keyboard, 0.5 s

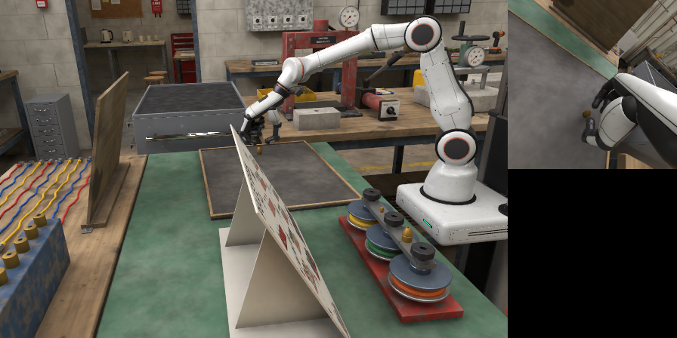R 15 458 1372, 1 100 0, -99 1 -11, 14, tips 25 42 154, 25 92 157, 9 62 106, -14 57 93, -31 55 84. Base. Camera 501, -1 37 93, 100 3 0

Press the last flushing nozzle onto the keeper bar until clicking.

> a9 f34 s2 x6 thumb 0 5 -2 index 1 -6 -2 middle 0 0 -2 ring 0 0 -2
